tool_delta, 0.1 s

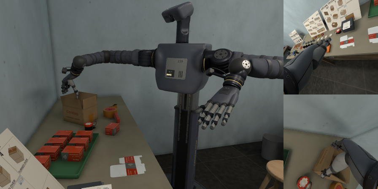R -441 282 1135, 6 99 12, -90 0 44, 96, tips 15 -10 124, 21 104 125, 4 104 125, -13 104 122, -28 103 103. L 259 259 610, -4 100 -3, 72 5 69, 29, tips 56 -104 74, 27 -144 97, 5 -153 102, -17 -145 97, -40 -124 84. Base. Camera 1320, 0 25 97, 100 -1 0

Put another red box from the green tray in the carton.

R562470487500497498499t500499500i500501500m500500500r500500500l500500500 L500501499500500500501t500500500m500500500r500500500l500500501 B500500500
